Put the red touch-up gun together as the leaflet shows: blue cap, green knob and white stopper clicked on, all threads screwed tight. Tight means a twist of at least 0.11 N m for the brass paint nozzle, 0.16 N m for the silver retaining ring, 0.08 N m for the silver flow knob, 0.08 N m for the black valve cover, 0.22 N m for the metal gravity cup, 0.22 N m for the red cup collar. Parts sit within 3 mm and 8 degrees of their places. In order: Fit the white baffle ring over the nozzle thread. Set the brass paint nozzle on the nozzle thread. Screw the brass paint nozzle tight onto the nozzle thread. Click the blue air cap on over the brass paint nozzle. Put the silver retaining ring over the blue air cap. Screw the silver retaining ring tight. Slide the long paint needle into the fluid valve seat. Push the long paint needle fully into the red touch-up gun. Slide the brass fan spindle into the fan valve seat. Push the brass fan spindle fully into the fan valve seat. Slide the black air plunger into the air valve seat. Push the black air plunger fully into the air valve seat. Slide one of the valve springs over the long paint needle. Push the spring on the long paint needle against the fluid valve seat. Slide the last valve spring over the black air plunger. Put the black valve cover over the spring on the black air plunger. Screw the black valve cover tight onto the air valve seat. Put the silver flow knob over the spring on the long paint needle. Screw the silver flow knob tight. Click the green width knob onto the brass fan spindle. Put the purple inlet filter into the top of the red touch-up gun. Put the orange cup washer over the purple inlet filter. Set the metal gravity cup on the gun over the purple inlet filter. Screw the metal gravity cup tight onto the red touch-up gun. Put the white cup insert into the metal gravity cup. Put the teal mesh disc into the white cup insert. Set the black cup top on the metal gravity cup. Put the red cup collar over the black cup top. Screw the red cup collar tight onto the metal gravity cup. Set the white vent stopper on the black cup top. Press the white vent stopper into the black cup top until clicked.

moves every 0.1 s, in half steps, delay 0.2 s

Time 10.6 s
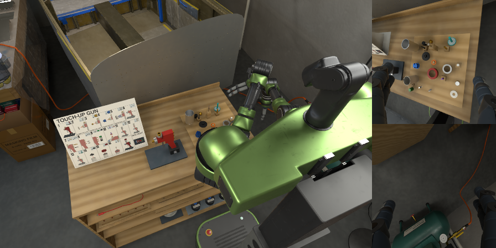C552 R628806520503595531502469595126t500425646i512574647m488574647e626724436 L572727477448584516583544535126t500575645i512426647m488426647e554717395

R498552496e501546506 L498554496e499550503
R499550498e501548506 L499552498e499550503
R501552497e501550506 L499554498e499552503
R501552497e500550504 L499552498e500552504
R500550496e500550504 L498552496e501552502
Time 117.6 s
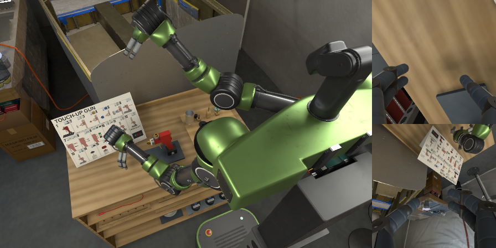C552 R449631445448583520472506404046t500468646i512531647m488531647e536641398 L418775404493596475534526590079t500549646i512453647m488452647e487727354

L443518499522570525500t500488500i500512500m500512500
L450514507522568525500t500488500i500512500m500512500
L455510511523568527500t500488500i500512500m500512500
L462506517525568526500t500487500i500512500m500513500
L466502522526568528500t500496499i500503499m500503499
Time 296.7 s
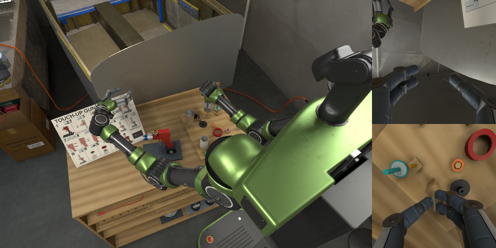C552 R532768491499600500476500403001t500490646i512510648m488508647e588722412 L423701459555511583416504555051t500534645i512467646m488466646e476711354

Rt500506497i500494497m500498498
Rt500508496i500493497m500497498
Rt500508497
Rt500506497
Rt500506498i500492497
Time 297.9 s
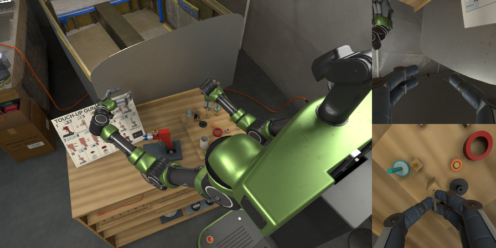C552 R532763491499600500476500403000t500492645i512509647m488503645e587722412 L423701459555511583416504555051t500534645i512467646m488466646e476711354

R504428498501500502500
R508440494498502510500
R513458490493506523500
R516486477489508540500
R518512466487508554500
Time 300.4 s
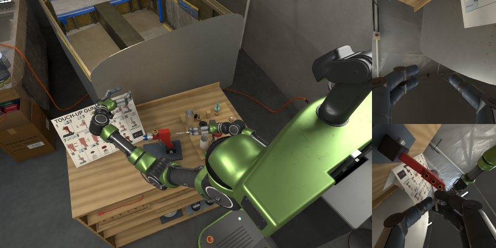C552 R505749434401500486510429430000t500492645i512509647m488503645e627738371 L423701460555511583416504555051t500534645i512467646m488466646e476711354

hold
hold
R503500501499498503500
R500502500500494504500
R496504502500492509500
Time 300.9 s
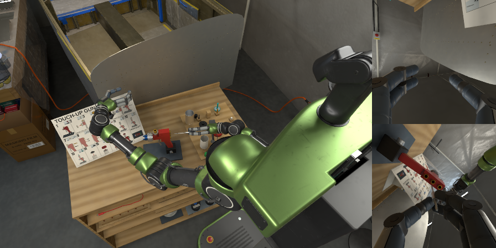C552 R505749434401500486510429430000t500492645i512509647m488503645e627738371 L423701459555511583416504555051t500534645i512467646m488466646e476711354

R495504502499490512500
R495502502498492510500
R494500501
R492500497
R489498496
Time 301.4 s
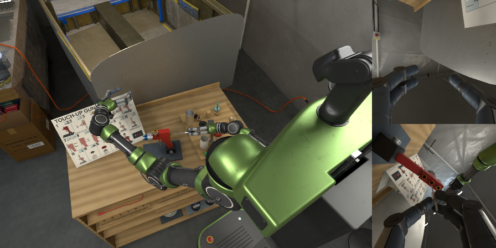C552 R504750434402494480518429432000t500492645i512509647m488503645e624738373 L423701459555511583416504555051t500534645i512467646m488466646e476711354

R489498496
R488498499
R488500499
R488500499
R489498496
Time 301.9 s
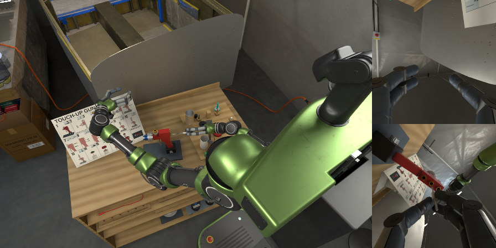C552 R501750434402494480519429432000t500492645i512509647m488503645e623738375 L423701459555511583416504555051t500534645i512467646m488466646e476711354

R489498496
R488498499
R489498500
R489498500
R488500499
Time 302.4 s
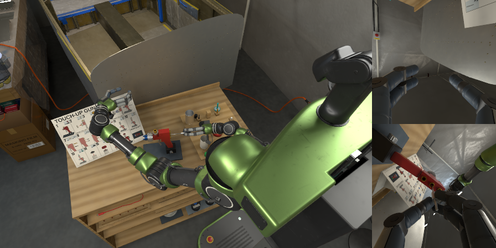C552 R498750434402494480519429432000t500492645i512509647m488503645e622738376 L423701459555511583416504555051t500534645i512467646m488466646e476711354

R488500499
R488500499
R488498499
R488498499
R489498500
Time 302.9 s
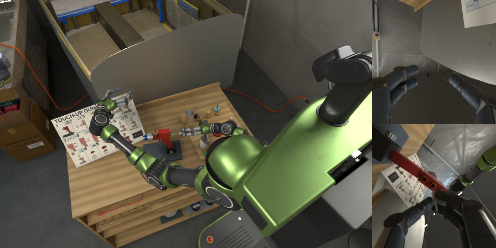C552 R495750434402494480518429432000t500492645i512509647m488503645e620738377 L423701459555511583416504555051t500534645i512467646m488466646e476711354

R489498500
R489498500
R488498499
R488500499
R488500499
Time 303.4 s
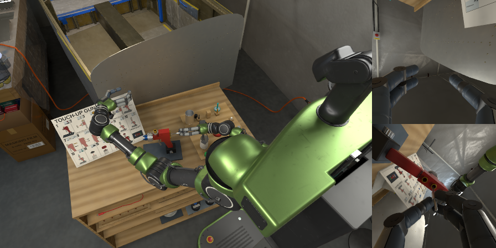C552 R492750434402494480518429432000t500492645i512509647m488503645e618737379 L423701459555511583416504555051t500534645i512467646m488466646e476711354

R488500499
R488498499t500504498i500490495
R488498499
hold
R496498500
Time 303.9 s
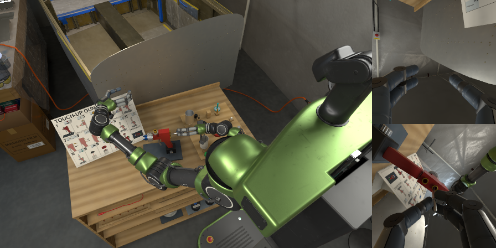C552 R489750434402494480519429432000t500491645i512508646m488503645e616737380 L423701459555511583416504555051t500534645i512467646m488466646e476711354

R497498499
R497498499t500506498i500492497
R497498497
R496498495
R494498492
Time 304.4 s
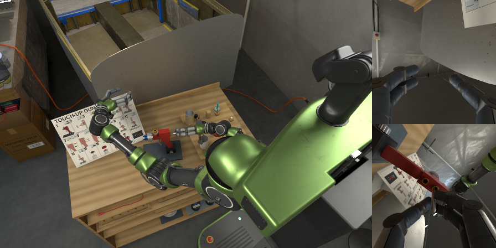C552 R488750434402494480518429432000t500491645i512508646m488503645e615737380 L423701459555511583416504555051t500534645i512467646m488466646e476711354

R502498499
hold
R502498504
hold
hold
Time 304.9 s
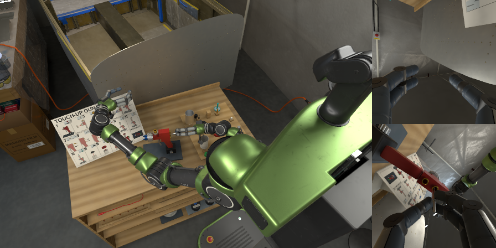C552 R488750433402494480518429432000t500491645i512509646m488503645e615737380 L423701459555511583416504555051t500534645i512467646m488466646e476711354

hold
R512498501
R521498502
R530500504
R537500505
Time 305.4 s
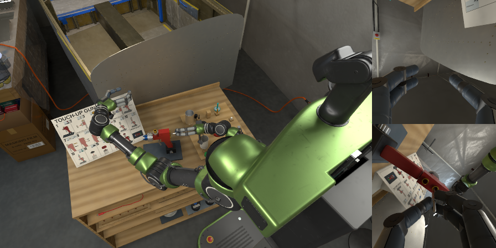C552 R489750434402494480519429432000t500491645i512509647m488503645e616737380 L423701459555511583416504555051t500534645i512467646m488466646e476711354

R542500505
R544498505
R541498504
R537498503
R528498503
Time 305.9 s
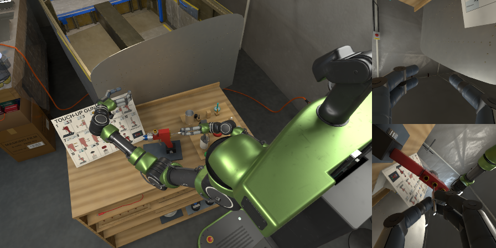C552 R497751435402494480518429432000t500491645i512509647m488503645e620738377 L423701459555511583417504555051t500534645i512467646m488466646e476711354

R523498503
hold
hold
hold
hold
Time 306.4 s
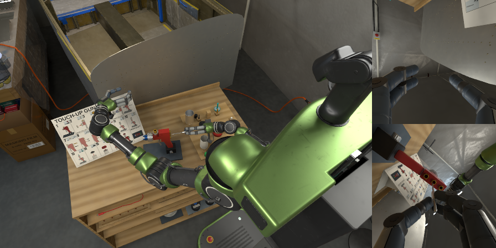C552 R501751436402494480518429432000t500491645i512509647m488503645e622738376 L423701459555511583416504555051t500534645i512467646m488466646e476711354

R503498497
R504496494501504502500
R506496489501508502500
R505494487500510500500
R503496488500508500500
R501496493500506500500
R496498495
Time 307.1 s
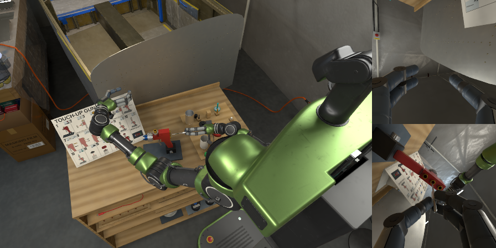C552 R501750434401494485515430431000t500491645i512509647m488503645e624738373 L423701459555511583417504555051t500534645i512467646m488466646e476711354

R492498497
R488498499
R488498499
R488498499
R490498498
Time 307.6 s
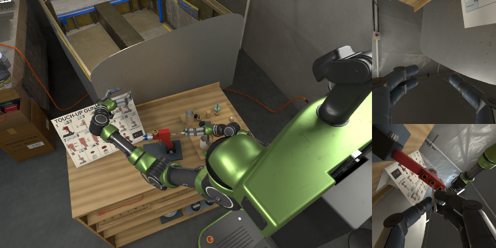C552 R499750434401493486515430431000t500491645i512509647m488503645e624738374 L423701459555511583416504555051t500534645i512467646m488466646e476711354

R488500499
R488500499
R488500499
R488498499
R489498500
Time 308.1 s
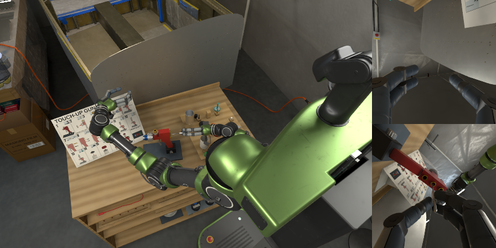C552 R496750433401493486515430431000t500491645i512509647m488503645e622738375 L423701459555511583416504555051t500534645i512467646m488466646e476711354

R489498500
R489498500
R488500499
R488500499
R488500499
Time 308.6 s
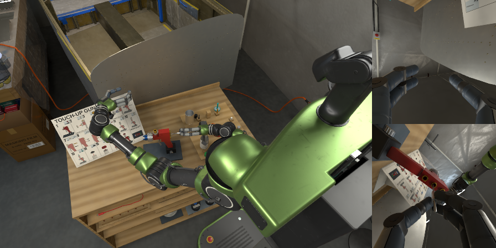C552 R493750434401493486515430431000t500491645i512509647m488503645e620738377 L423701459555511583416504555051t500534645i512467646m488466646e476711354

R488498499
R488498499
R488498499
R488498499
R491498500
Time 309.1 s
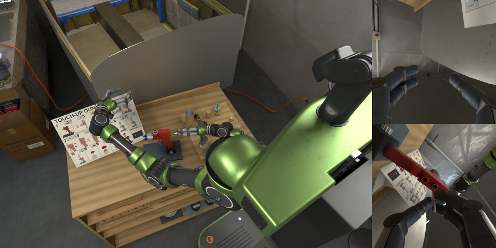C552 R490750433401493486515430431000t500491645i512509647m488503645e618738378 L423701459555511583416504555051t500534645i512467646m488466646e476711354

R493498499
R496498500
R497498499
R497498499
R497498499
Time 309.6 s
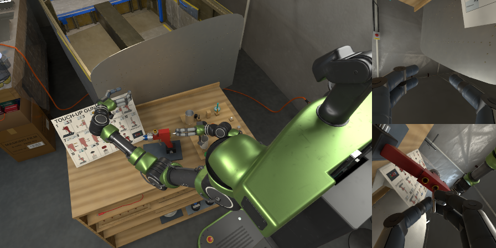C552 R488750433401493486515430431000t500491645i512509647m488503645e617737379 L423701459555511583416504555051t500534645i512467646m488466646e476711354

R496498495
R495498494
R493498490
R493498490
R491496491
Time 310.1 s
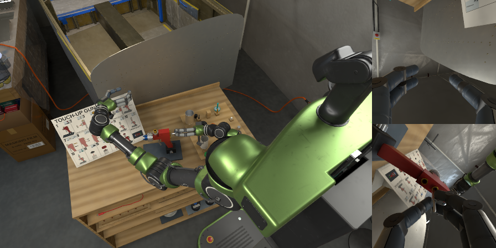C552 R487750433401493486515430430000t500491645i512509647m488503645e616737379 L423701459555511583416504555051t500534645i512467646m488466646e476711354

R490498493
R489498496
R489498496
R490498498
R490498498
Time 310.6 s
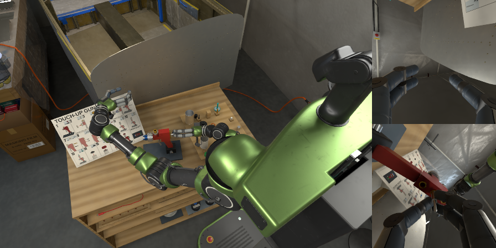C552 R484750431401493486515430431000t500491645i512509647m488503645e615737380 L423701459555511583416504555051t500534645i512467646m488466646e476711354

R492498497
R495498498
hold
hold
hold
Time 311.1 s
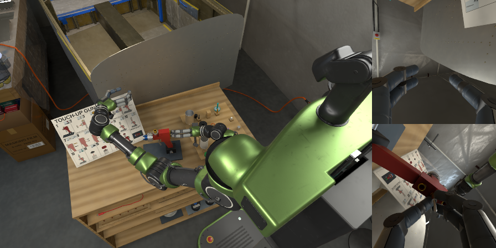C552 R482750431401493486515430431000t500491645i512509647m488503645e613737381 L423701459555511583416504555051t500534645i512467646m488466646e476711354

Rt500504498i500494498
Rt500501500i500498500
Rt500499500i500501500m500501500
Rt500497500i500502500m500503500
Rt500496499i500503499m500504500
Rt500496500i500504500m500506501
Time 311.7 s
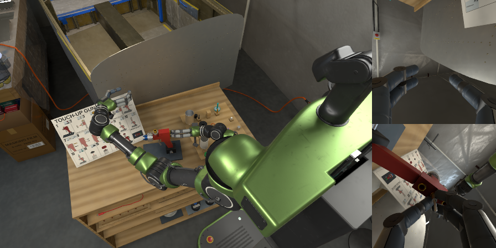C552 R482750431401493486515430431000t500490646i512511647m488504645e613737381 L423701459555511583416504555051t500534645i512467646m488466646e476711354

Rt500493500i500507500m500510501
Ri500505500m500509501
Rm500507501
Rm500504501
hold
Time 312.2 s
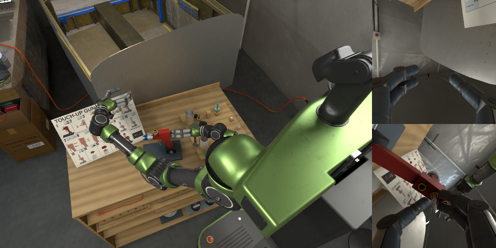C552 R482750431401493486515430431016t500482645i512517647m488514646e613737381 L423701459555511583416504555051t500534645i512467646m488466646e476711354

hold
R506498499m500501500
R515498500
R528498503
R542498505
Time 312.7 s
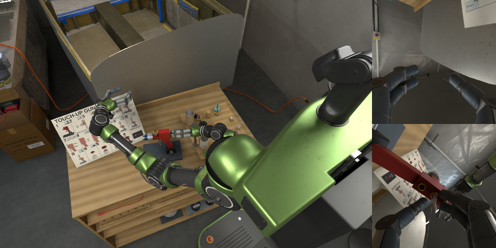C552 R483750431401493486515430430018t500482645i512517647m488516646e614737380 L423701459555511583416504555051t500534645i512467646m488466646e476711354

R551498506
R553498505
R549498502
R536494493500500496500
R523490483501500493500
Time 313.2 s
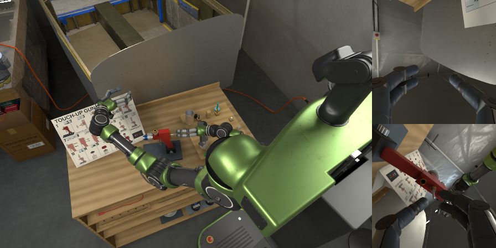C552 R492750432401494486514430431018t500482645i512517647m488516646e620738377 L423701459555511583417504555051t500534645i512467646m488466646e476711354

R511486475502500490500
R505486478502500490500
R503490483
hold
R503498497
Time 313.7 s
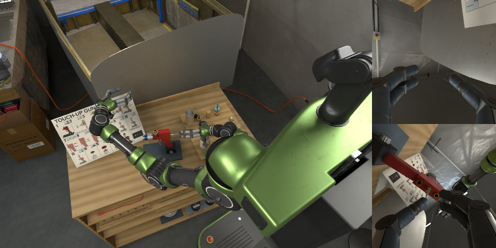C552 R494748429401500486510430430018t500482645i512517647m488516646e623738375 L423701459555511583417504555051t500534645i512467646m488466646e476711354

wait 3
R499498498
R494498496
R489498496
R489498496
R490498498
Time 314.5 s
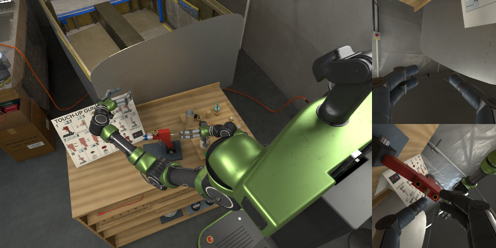C552 R494748428401500486510429430018t500482645i512517647m488516646e622738375 L423701459555511583416504555051t500534645i512467646m488466646e476711354

R490498498
R488498499
R488498497
R489498496
R489498496
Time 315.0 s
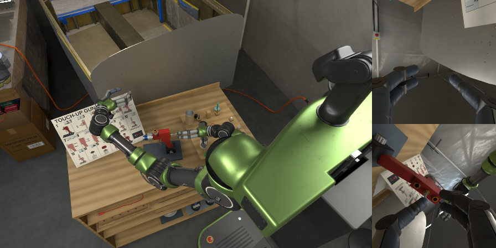C552 R491748428401500486510429430018t500482645i512517647m488516646e620738376 L423701459555511583416504555051t500534645i512467646m488466646e476711354

R490498498
R490498498
R490498498
R490498498
R489500496
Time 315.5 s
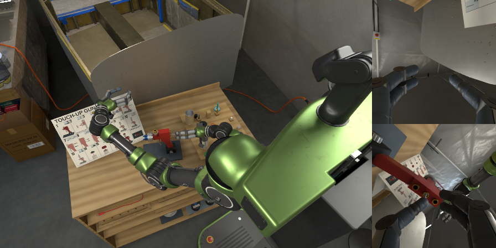C552 R488748427401500486510429430018t500482645i512517647m488516646e619738377 L423701459555511583416504555051t500534645i512467646m488466646e476711354

R489500496
R489500496
R490498498
hold
hold
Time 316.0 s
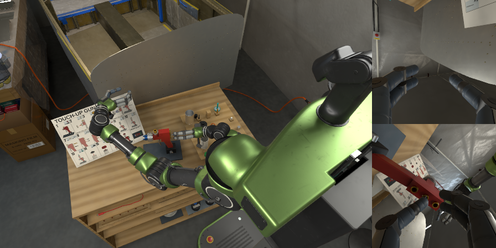C552 R485748427401500486510429430018t500482645i512517647m488516646e617737378 L423701459555511583416504555051t500534645i512467646m488466646e476711354

hold
hold
R523498503i500499500
R549498507t500503499i500497499m500498499
R576502519504500494500t500506498i500494498m500495499
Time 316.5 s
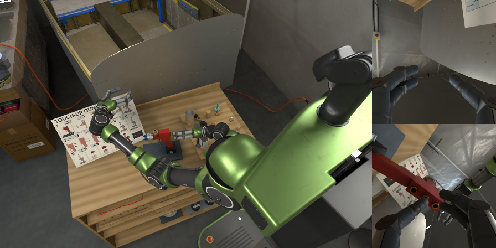C552 R485748427401500486510429430017t500482645i512517647m488516646e617737378 L423701459555511583417504555051t500534645i512467646m488466646e476711354

R588504531507498486500t500507498m500495499
R580512552516492471500t500499501i500500501m500501501
R564522570525486458500i500503501
R549530585534482448500m500503501
R542532593537482442500
